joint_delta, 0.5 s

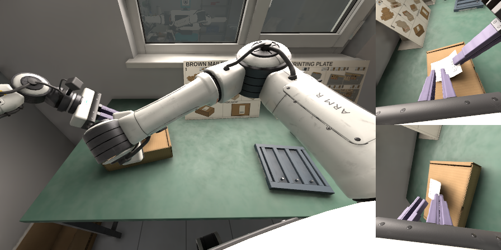R joints 101 0 -103 104 -126 88 19, 499 62 854, 71 -1 -70, -70 1 -71, 0. L joints 95 43 -99 81 -49 56 -71, 562 96 865, 9 -69 -72, -99 3 -16, 15. Torso joints 233. Base. Head -16 44. Camera 149 -22 1206, 69 -20 -69, -27 -96 0

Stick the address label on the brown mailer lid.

R473491471499470492525499 L435428491428519453461485 T504 B500500500 E501500
